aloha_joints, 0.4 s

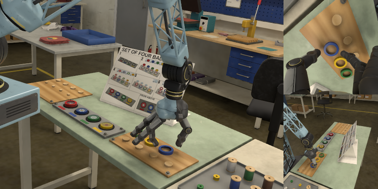R joints 61 48 29 110 -41 32 -132, 541 -384 43, 0 1 -100, -61 80 0, 64, tips 0 -45 176, 30 124 157, 0 42 178, -30 124 157. Torso joints 606. Camera -482 -787 615, 83 43 -34, 49 -87 9
[1.068, 0.844, 0.501, 1.925, -0.724, 0.565, -2.297, 0.42, 0.000, -0.045, 0.176, 0.030, 0.124, 0.157, 0.000, 0.042, 0.178, -0.030, 0.124, 0.157, 0.606]

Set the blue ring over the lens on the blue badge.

[1.063, 0.848, 0.492, 1.929, -0.731, 0.553, -2.290, 0.42, 0.000, -0.045, 0.176, 0.030, 0.125, 0.157, 0.000, 0.042, 0.178, -0.030, 0.124, 0.157, 0.606]
